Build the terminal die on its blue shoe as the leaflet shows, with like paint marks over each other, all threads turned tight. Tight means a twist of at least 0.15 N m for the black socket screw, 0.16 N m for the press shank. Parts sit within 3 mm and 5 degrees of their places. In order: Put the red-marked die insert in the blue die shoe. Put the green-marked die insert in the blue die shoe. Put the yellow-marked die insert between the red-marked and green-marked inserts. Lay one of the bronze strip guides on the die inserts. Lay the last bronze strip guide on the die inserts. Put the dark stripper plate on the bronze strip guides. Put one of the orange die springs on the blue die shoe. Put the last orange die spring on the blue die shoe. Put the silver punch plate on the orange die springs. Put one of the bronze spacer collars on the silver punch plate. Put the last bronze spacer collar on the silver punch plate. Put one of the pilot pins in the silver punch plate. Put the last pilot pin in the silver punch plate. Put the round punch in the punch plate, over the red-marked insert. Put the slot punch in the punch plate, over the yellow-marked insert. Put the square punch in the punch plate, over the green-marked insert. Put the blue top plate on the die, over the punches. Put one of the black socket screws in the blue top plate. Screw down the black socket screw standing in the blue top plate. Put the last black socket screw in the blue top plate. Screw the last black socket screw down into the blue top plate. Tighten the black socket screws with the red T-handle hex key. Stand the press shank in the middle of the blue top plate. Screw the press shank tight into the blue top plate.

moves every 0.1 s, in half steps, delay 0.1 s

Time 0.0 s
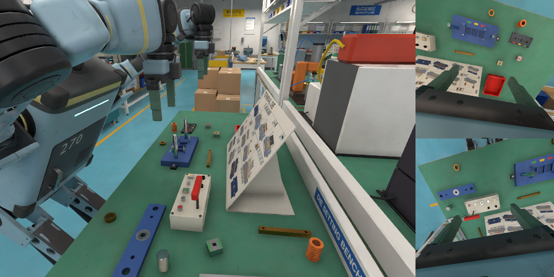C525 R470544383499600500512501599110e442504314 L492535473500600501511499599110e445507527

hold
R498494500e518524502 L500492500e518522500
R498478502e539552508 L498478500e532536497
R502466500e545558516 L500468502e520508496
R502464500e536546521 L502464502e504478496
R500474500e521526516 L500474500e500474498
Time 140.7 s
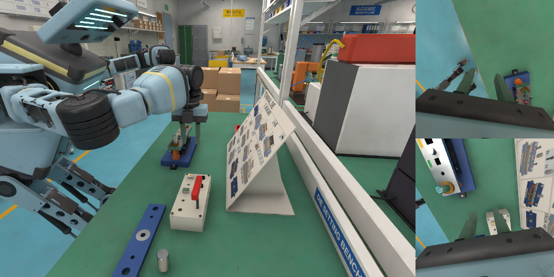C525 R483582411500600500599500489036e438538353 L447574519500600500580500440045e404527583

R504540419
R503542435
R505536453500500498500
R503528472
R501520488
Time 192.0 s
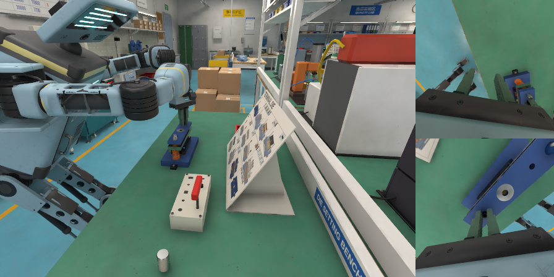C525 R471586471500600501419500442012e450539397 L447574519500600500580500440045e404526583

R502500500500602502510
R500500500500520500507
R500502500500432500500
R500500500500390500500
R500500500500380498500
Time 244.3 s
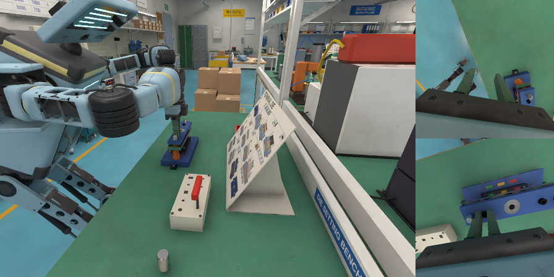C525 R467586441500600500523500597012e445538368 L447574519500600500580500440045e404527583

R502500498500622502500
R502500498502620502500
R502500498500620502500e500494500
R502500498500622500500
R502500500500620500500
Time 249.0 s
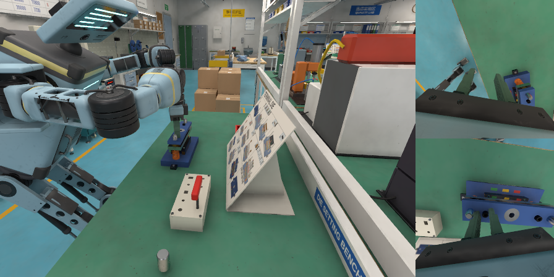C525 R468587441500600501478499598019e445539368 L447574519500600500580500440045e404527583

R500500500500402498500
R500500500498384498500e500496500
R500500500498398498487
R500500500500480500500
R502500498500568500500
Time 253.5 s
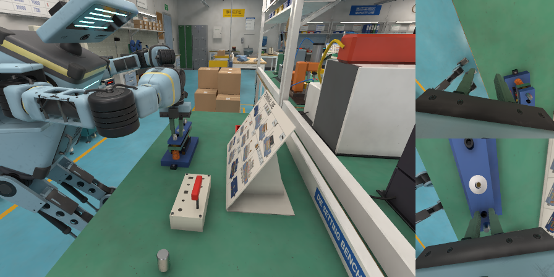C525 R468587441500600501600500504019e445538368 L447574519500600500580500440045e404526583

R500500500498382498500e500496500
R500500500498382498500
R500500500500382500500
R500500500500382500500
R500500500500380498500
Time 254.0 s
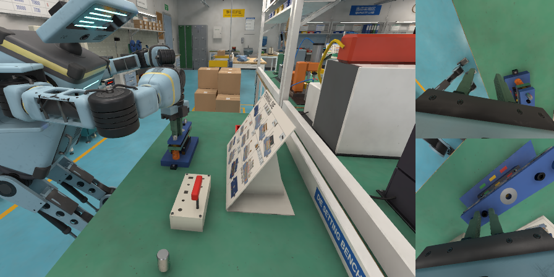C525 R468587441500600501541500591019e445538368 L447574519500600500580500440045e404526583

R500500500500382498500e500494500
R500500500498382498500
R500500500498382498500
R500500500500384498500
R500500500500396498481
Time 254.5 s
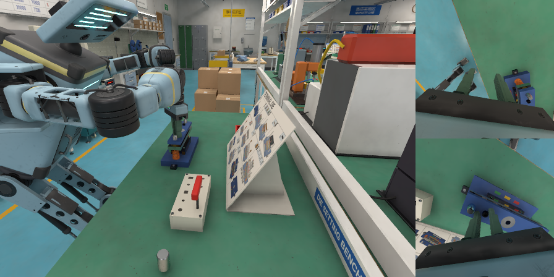C525 R468587441500600500429500570019e445539368 L447574519500600500580500440045e404526583

R500500500500478500500
R500500500500564502500e500494500
R502500498500606502500
R502500498500614502500
R502500498500616502500
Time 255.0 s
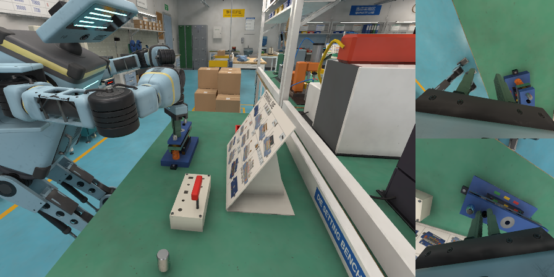C525 R467587441500600500455499589012e445538368 L447574519500600500580500440045e404526583

R502500498500616500500
R502500498500614500500e500496498
R502500498500616502500
R502500498500616502500
R502500498500616500500
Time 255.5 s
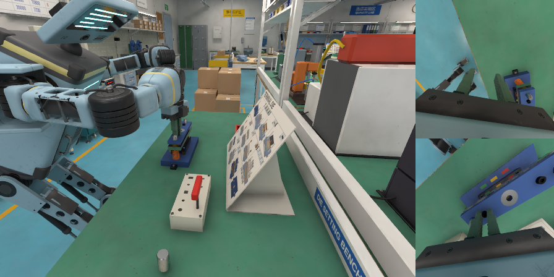C525 R467587441499600500557500582012e445538368 L447574519500600500580500440045e404527583

R502500498500614500500e500494500
R502500498500616500500
R502500498500616502500
R502500500500616502500
R502500500500614500500
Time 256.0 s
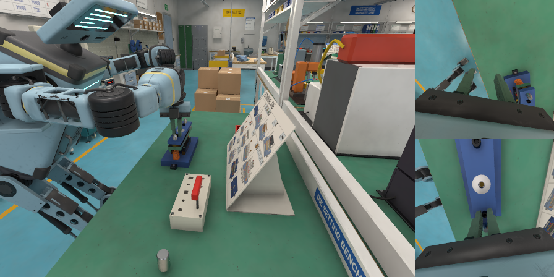C525 R467587441500600500598501480012e445538368 L447574519500600500580500440045e404527583

R502500500500606500500
R502500498500566500500e500494500
R502500498500526500500
hold
hold
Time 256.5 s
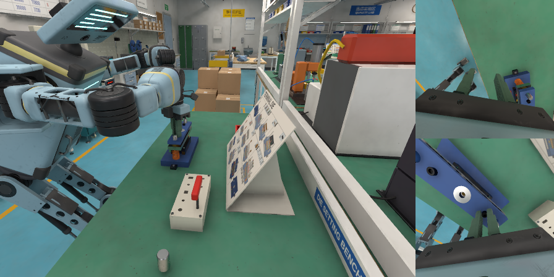C525 R467587441500600500576500434012e445538368 L447574519500600500580500440045e404527583

R502500500500546500500
R502500500500594502500
R502500500502612502500
R502500498502614500500
R502500498500614500500e498492496
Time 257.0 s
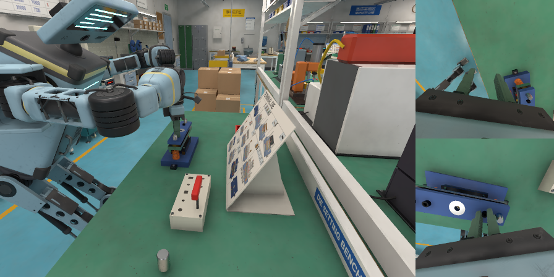C525 R467587441500600500521500402012e445538368 L447574519500600500580500440045e404527583

R502500498500614502500
R502500498502606502500
R502500498500598500500
R502500498500590500500
R502500498500584500500
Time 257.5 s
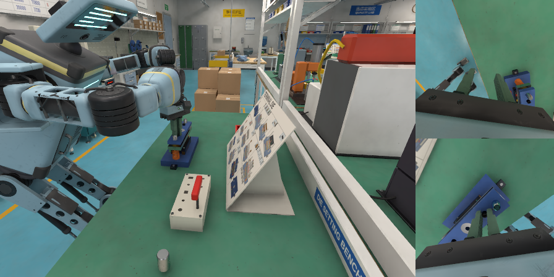C525 R468587441500600500425500434012e445538368 L447574519500600500580500440045e404526583

R502500500500576500500e500494498
R502500500500570500500
R500500500502562500500
R500500502502552500500
R502500502500530502500
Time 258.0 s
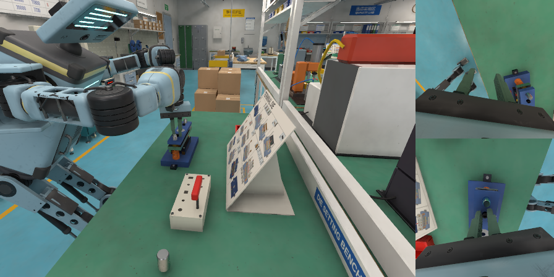C525 R467587441500600500401500489013e445537368 L447574519500600500580500440045e404527583

hold
R502500502500502500500
hold
hold
R500500500500500500500
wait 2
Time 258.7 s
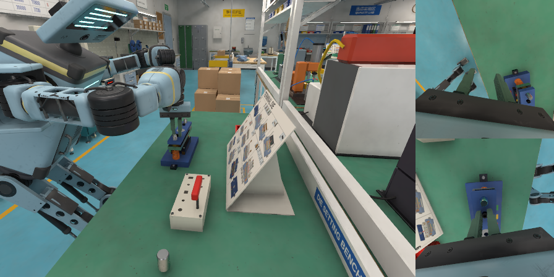C525 R467587441499600500400499495012e445537368 L447574519500600500580500440045e404527583

hold
R500500500500500500510
R500500500500500500508
hold
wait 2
R502490502
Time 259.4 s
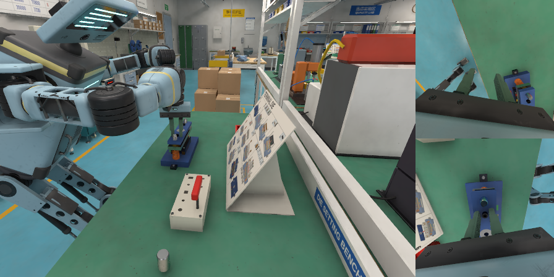C525 R467587441499600500400499495020e445537368 L447574519500600500580500440045e404527583

R502478500502498498500
R501460492
R502446478500498498540
R509442453500494498540
R519448428500486500540
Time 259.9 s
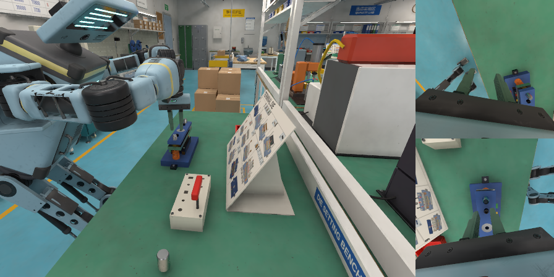C525 R469576436501600501400501492039e443532364 L447574519500600500580500440045e404527583

R531462410500468500540
R541474405498448500540
R549486407498440500539
R553494408498438498500
R551502406498438498500
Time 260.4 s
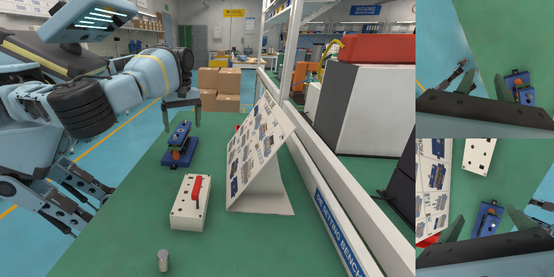C525 R478569413500600501411501455103e437532352 L447574519500600500580500440045e404527583

R547506405498438498500e477500468
R544510401498438498500e472502465
R538512400498438498500e473506467
R528514399498438498500e471508467
R522512397500438498500
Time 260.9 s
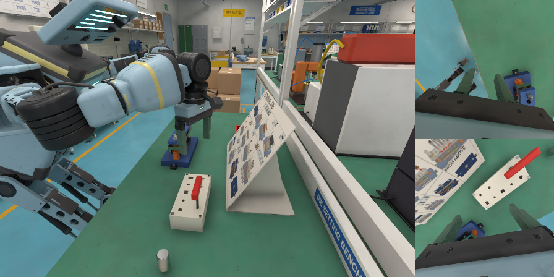C525 R490572384501600500455501410106e428533341 L447574519500600500580500440045e404526583

R514516400500444498500
R509518407498452498500
R502514425498470498500
R498514442
R498512460
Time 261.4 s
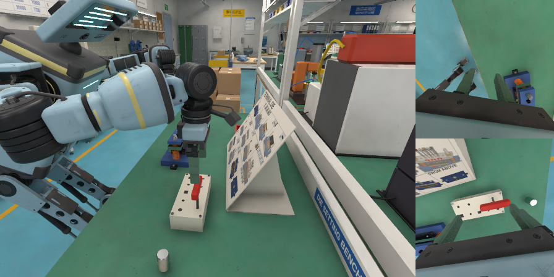C525 R492576363501600501489501401106e422535335 L447574519500600500580500440045e404526583

R500510476
R499508490
R500504496
R500500500
hold
hold
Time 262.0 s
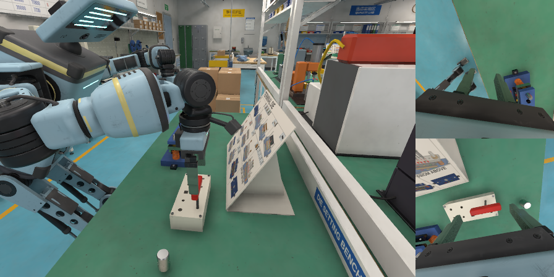C525 R492578358501600501489501401106e420536333 L447574519500600500580500440045e404526583

hold
R500508500500498502500
R498518500498496502500
R496532500498494502500
R496542498500492500500
R496546498
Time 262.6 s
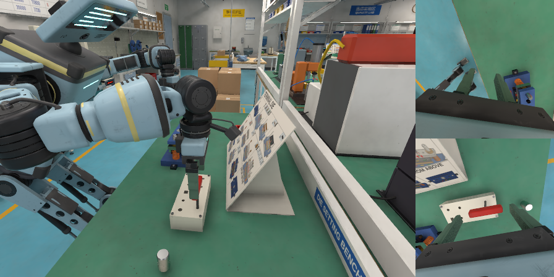C525 R491584358500600500493500400106e419538333 L447574519500600500580500440045e404526583

R498546500500498500500
R500540500
R502530500
R500520500
R500514500
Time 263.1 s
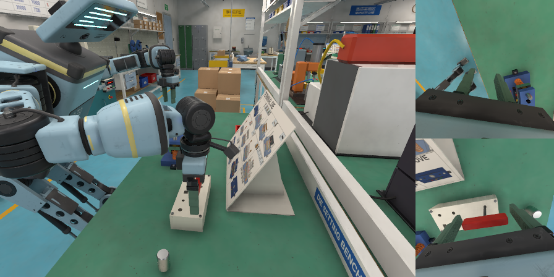C525 R491593358500600500494500400106e419541333 L447574519500600500580500440045e404526583

hold
hold
R500500500500500500462
hold
hold
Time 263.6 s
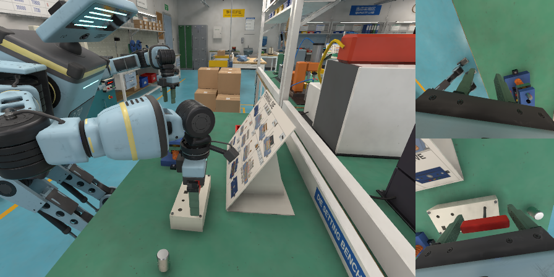C525 R491594358500600500494500400084e419541332 L447574519500600500580500440045e404526583

hold
hold
hold
R500488500
R500476500
R500466502
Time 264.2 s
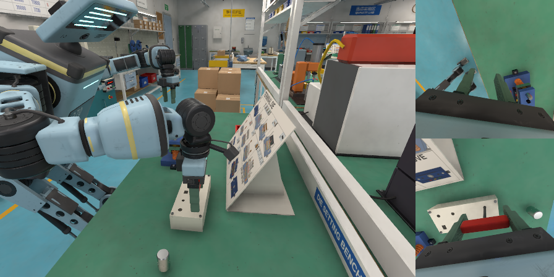C525 R491592358500600500494500400080e419541332 L447574519500600500580500440045e404526583

R500460500
R500454500e500480500
R498456502
R496460521500496500500
R490462541500490500500
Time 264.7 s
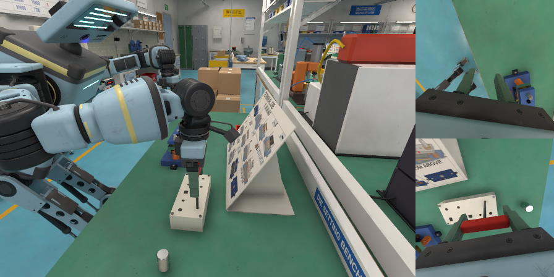C525 R490580360500600500495500400080e419537333 L447574519500600500580500440045e404526583

R485460566500482500500
R480456582500476500500
R479456591500470500500
R477460593500470500500
R475462595500470502500e529478529
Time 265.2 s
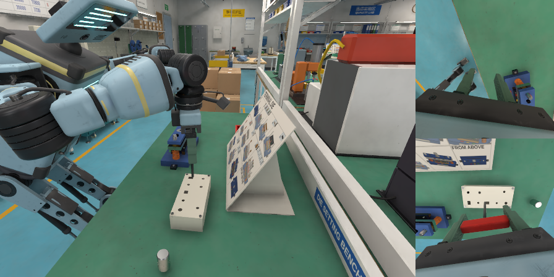C525 R486569381501600500518500402080e425534338 L447574519500600500580500440045e404526583

R474464597500470502500
R472468599500470500500
R472470599502470500500
R472476599500470502500e531470545 Le502500500
R470480598500470502500e529464549
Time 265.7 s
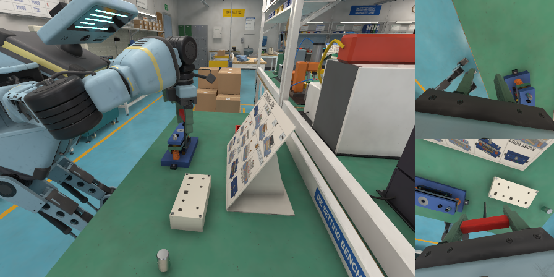C525 R479562405500600500542500409080e432529346 L447574519500600500580500440045e404527583

R468484600500470500500
R464494598500470500500
R465496592502470500500
R468506582502474500500
R473512567500486500500
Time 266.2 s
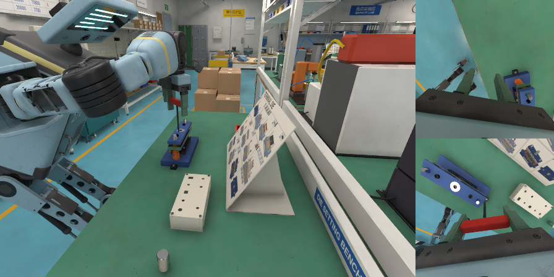C525 R469559433500600500567500426080e442524364 L447574519500600500580500440045e405527583

R479516550500496500500
R487516529
R493514513
R498508504
hold
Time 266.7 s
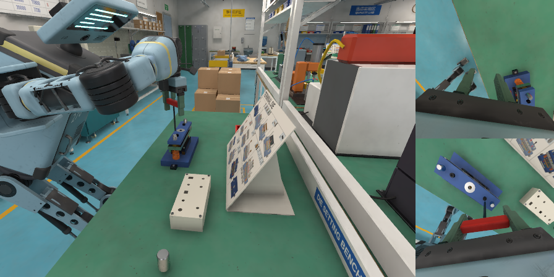C525 R466563441500600500568500427080e444525369 L447574519500600500580500440045e405527583

hold
R500500500
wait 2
R500502500
R504504502500498500500
R506506503
R504508504
R502510502
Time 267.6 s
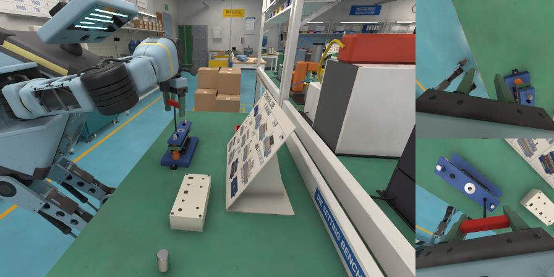C525 R467564441500600500569500428080e445525370 L447574519500600500580500440045e405527583

R502510500
R502510500
R502510500
R500510500
R500510500
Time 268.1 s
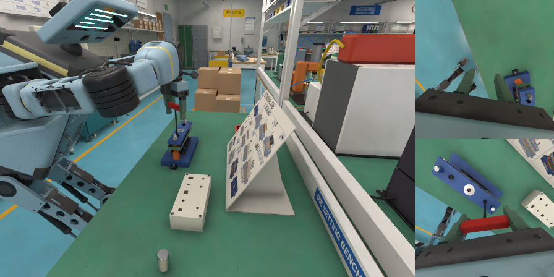C525 R468567441500600500569500428080e445527370 L447574519500600500580500440045e405527583

R500508500
R500500500
hold
hold
hold
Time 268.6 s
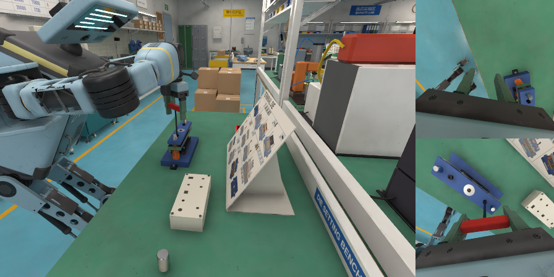C525 R467567441500600500569500428080e445527370 L447574519500600500580500440045e405528583

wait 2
R500498500
R500496500
R500496500
R500500500
R500506500
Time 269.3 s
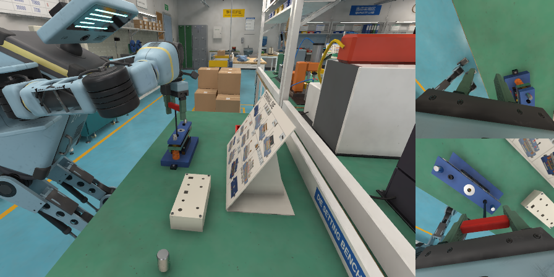C525 R467567441500600500569500428080e445527370 L447574519500600500580500440045e405527583

R500510500
R500508500
R500500500
hold
hold
hold
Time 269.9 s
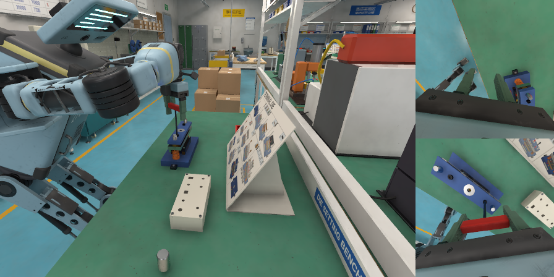C525 R467567441500600500569500428080e445527370 L447574519500600500580500440045e405528583

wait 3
R500496500500502500500
R500494500
R502498500
R502506500
R502510500
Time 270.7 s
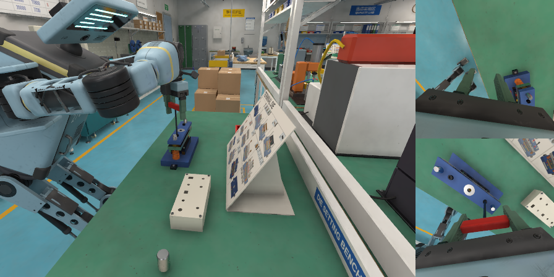C525 R468567441500600500568500427080e445527370 L447574519500600500580500440045e405527583

R500508500
R500500500500500500500
hold
hold
hold
